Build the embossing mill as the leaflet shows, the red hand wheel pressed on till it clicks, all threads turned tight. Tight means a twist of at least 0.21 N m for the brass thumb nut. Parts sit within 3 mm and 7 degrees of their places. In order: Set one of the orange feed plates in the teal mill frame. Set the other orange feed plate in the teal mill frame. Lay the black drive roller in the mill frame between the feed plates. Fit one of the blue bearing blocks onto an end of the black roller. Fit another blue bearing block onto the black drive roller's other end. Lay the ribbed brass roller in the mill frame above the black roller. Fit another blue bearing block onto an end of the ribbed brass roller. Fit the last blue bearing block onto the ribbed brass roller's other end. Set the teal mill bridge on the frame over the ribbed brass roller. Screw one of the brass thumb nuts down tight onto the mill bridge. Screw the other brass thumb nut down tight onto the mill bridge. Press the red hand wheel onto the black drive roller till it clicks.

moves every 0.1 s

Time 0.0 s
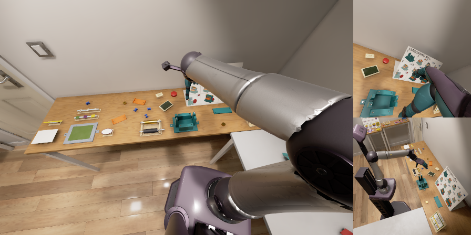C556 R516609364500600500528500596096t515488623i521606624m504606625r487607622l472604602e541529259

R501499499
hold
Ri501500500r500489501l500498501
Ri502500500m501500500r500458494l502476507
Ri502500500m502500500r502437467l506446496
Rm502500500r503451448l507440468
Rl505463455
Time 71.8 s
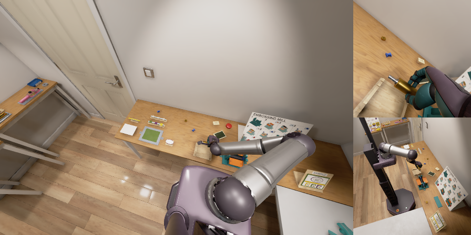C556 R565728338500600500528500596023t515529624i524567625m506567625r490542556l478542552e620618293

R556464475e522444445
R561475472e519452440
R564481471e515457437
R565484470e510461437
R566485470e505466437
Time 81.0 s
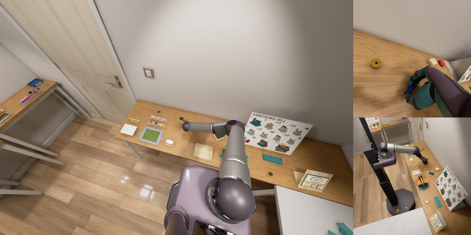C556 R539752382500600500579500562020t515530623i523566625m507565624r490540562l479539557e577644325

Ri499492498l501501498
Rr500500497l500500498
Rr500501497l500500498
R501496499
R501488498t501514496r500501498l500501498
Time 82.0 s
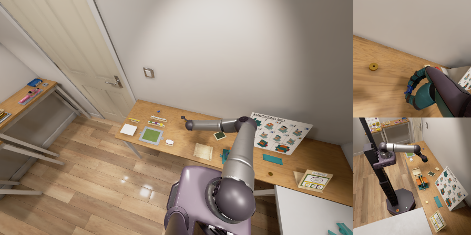C556 R543737378500600500568500573021t515530624i523565625m507565625r490542556l478542551e586634324

R539469460500464500500e562450465
R540477458500462500500e559452459
R539481459499461500500
R537484460499460500500e548457452
R536486461499460501500e541461451
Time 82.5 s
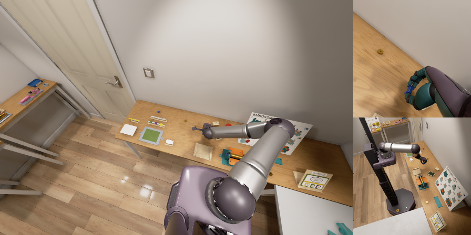C556 R556729365500600500528499596021t515530624i523565625m507565625r490542556l478542551e608615310

R535486462500460501500e537462449
R535486463500460501500e531466449
R534486464500460500500e528470448
R534487464499461500500e525475447
R535486464499461500500
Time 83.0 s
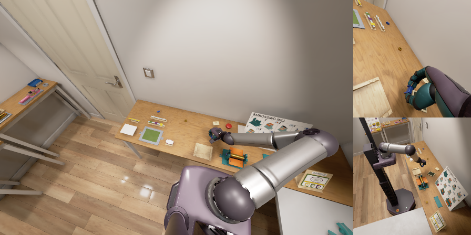C556 R571723350500600500469500595021t515530624i523565625m507565625r490542556l478542551e621602289

R535486464499461500500
R536486463500460500500
R538486463500460500500
R540486461500460501500
R542485460500460501500
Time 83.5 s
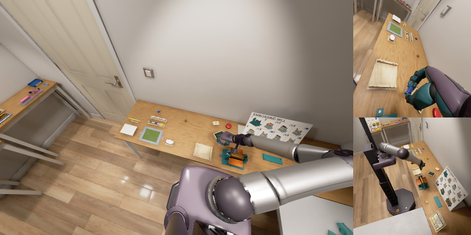C556 R585717335500600500424500565020t515530624i523565625m507565625r490542556l478542551e627598269

R543488458500462500500
R543494458500465500500
R536503465499472500500
R523512477499481500500
R511515489
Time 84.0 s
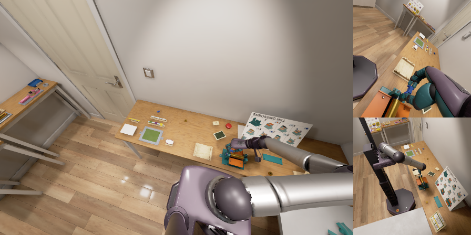C556 R599717321500600500404500530020t515530624i523565625m507565625r490542556l478542551e629600258

R504512497
R500506500500498500500
hold
hold
hold
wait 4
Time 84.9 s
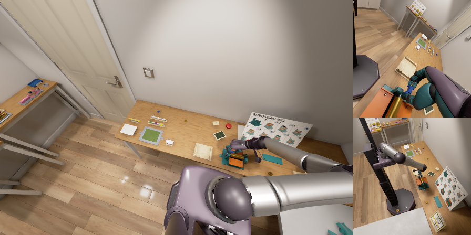C556 R600720321500600500404500527020t515530624i523565625m507565625r490542556l478542551e630603258

R498499500
hold
hold
R499502499500500499500
R499506499
R499510498499499498500
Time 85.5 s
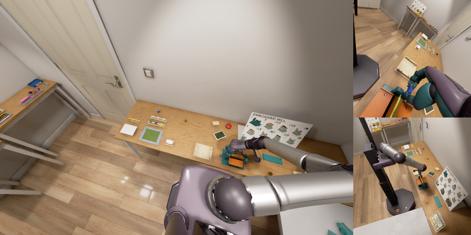C556 R600721321501600500404501527020t515530624i523565625m507565625r490542556l478542551e630603259

R498512499
R498514499
R498514499
R499514499t502514496r499501500
R499512499
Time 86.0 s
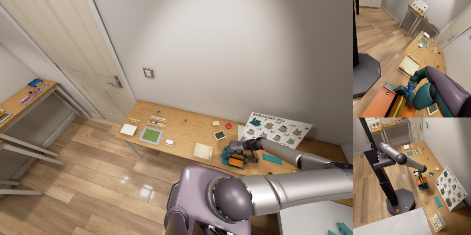C556 R599726321502600499404502526021t515530624i523565625m507565625r490542556l478542551e630606261

R499509499
hold
hold
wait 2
Rt501507498i500497499m499497499
Rt501500500i500499500m500499500
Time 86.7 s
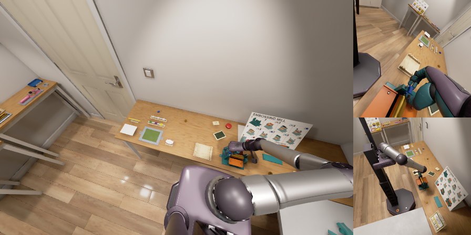C556 R599728321502600499404502526021t516529624i523565625m506565625r490543556l478542551e630608262

Rt500498500i500502500m500502500
R499499499t500497500i500504500m500504500
Rm500503500
Rt500498500i500502500m500502500r500499502l500499501
Rt499498500m500502500
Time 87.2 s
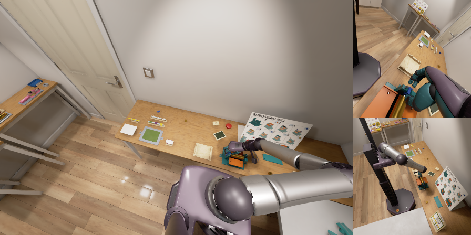C556 R599728321502600499404502526028t516526624i523569625m506568625r490542557l478541552e630608262

Ri500501500r500498506l501497504
R499495499r500499504l501498506
R499488499
R498478502500504500500t500497501i500502501m500502501r500500502
R497467506500510500500l501500502
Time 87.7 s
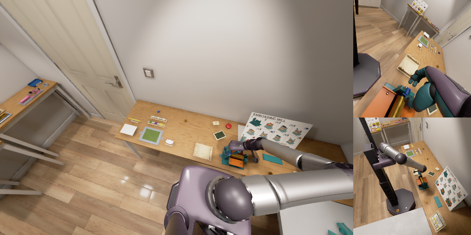C556 R599724321502600499404502528034t515523624i524571625m506571625r490541563l478539558e630606261

R493466514500519500500t500498500i500502500m500502500r500500502
R490471523500528500500r500500502
R486481530500534500500r500500502
R485489534500538500500r500500502
R485495534500539500500
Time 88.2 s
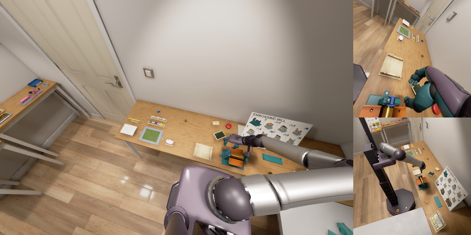C556 R596715330501600498419502559036t515522624i524572625m506572625r490540565l479539559e628596261

R486498534500540500500
R486500533501540500500
R486501534501540499500
R485502534501539499500
R485502536500537499500
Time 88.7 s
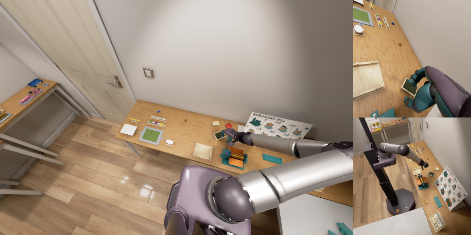C556 R590716345500600497466503594036t515522624i524572625m506572625r490540566l479539559e625592273

R486502533500533500500
R488501529500526499500e483497539
R490501520501518499500e488500527
hold
hold
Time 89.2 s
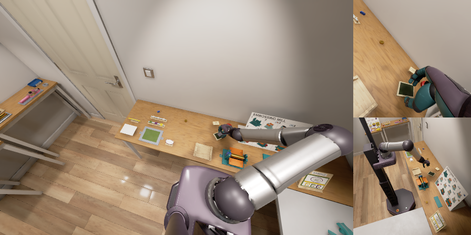C556 R586716354499600498495502600036t515522624i524572625m506572625r490541566l479539559e619590287

hold
R499500500500500500500
hold
hold
hold
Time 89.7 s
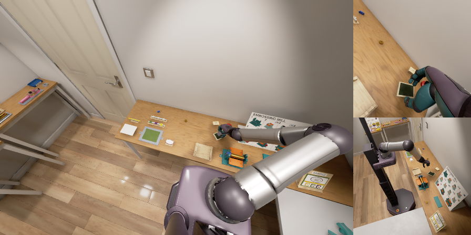C556 R586716355499600498496502600036t515522624i524572625m506572625r490540566l479539559e618591288

R500499499 B500504500
B501511500
B502521500
B503529500
B504537500
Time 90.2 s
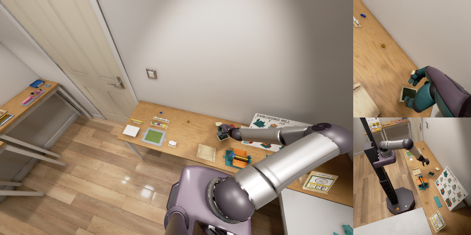C556 R586716355499600498496502600036t515522624i524572625m506572625r490540566l479539559e619590288

B504545500
B505552501
B505557501
B506562501
B506566500
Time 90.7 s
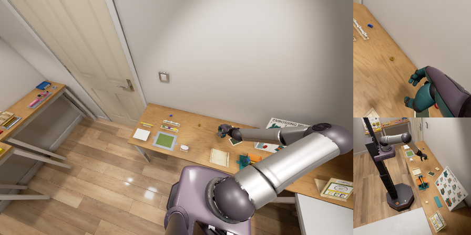C556 R586716355499600498496502600036t515522624i524572625m506572625r490541566l479539559e621590287

B506570500
B506572500
B507574501
B507574501
B507573501
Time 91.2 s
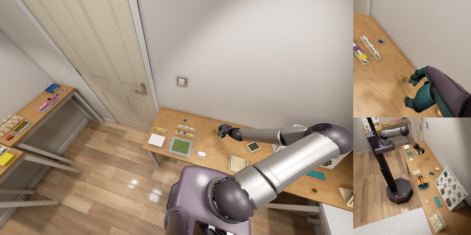C556 R586716355499600497496502600036t515522624i524572625m506572625r490541566l479539559e622590286

B507571500
B506568500
B506565500
B505560501
B505555501
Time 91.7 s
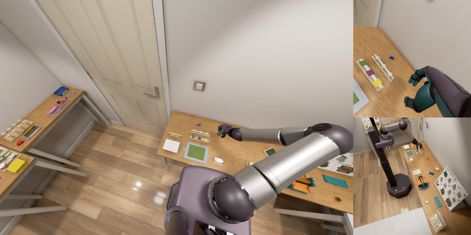C556 R586716354500600497496503600036t515522624i524572625m506572625r490541566l479539559e621590287

B504548500
B504541500
B503533500
B503526500
B502517500
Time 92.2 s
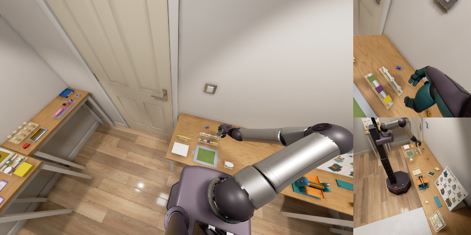C556 R587716354500600497496503600036t515522624i524572625m506572625r490540566l479539559e619590288

B501509500
hold
hold
hold
hold
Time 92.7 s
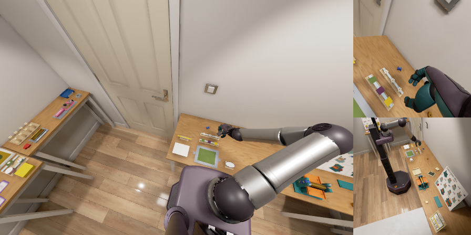C556 R586716355499600498496502600036t515522624i524572625m506572625r490540566l479539559e618590288

hold
R496503506500505500500
R493508514500511500500
R489514525501521500500
R486518533501529499500
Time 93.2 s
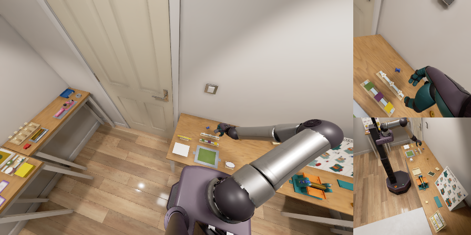C556 R584719360499600498509502600036t515521624i524572625m506572625r490540566l479539559e616592293

R484520535501535499500e472524549
R484520536501539499500e468528550
R484520534501540499500e467531546
R484519534500541499500e463533545
R484520533500541499500e464537540
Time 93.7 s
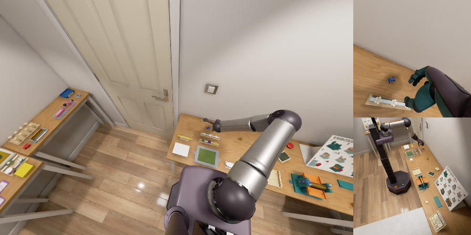C556 R578727374499600499558501581036t515521624i524572625m506572625r490541566l479539559e605603311

R484521534500541499500
R484524533500540499500
R485527531500538499500
R488527524500531499500
R491524517500523499500
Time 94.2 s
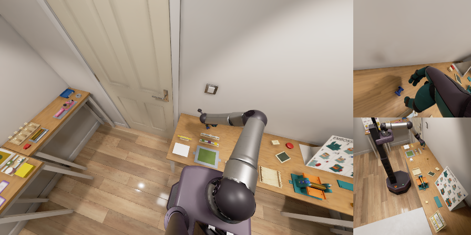C556 R573738386499600500590501543036t515521624i524572625m506572625r490541566l479539559e589620324

R495516508500514499500
R498508503
hold
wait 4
R501499499
hold
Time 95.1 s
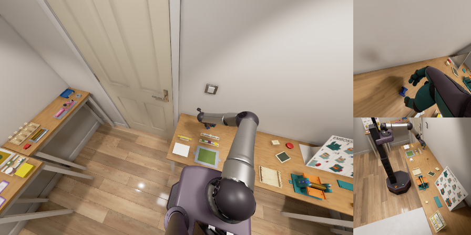C556 R572741388500600500594500535036t515521624i524572625m506572625r490541566l479539559e584626326

R502499499
hold
hold
hold
R502505500
R503512500501501500500
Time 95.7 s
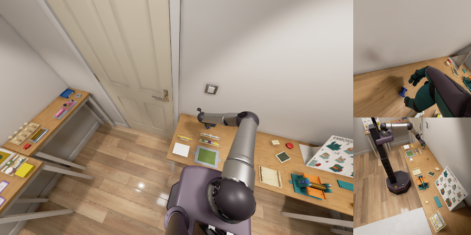C556 R573741388500600500594500535036t515521624i524572625m506572625r490541566l479539559e585626326

R504520500
R504524500
R503524499500501500500
R502520499t500505500i500495500m500495500
R501514499t500501500i500499500m500499500
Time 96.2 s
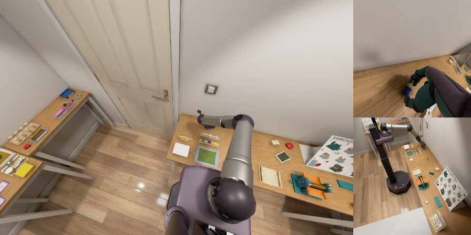C556 R574750388500600500594500534034t515523624i524571625m506571625r490541566l479539559e582633326

R501509499t500507499i500497499m500497499r500500499l500501499
Rt500504500i500496500m500495500r500499500l500501500
Ri500494500m500496500
Rt500502501i500497501m500496501r500500501l500500501
R500499499t500498500i500496500m500496500
